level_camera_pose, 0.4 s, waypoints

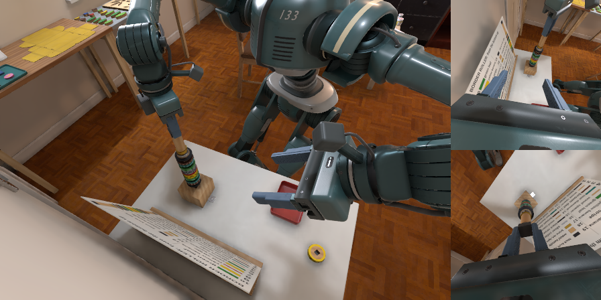R -160 380 372, 0 100 0, 51 0 -86, 25. L 50 319 188, -70 61 37, 47 1 88, 74. Base. Camera 728, -7 79 61, 100 8 0
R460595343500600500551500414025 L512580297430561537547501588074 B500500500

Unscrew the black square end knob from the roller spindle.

R460595343500600500598500481016
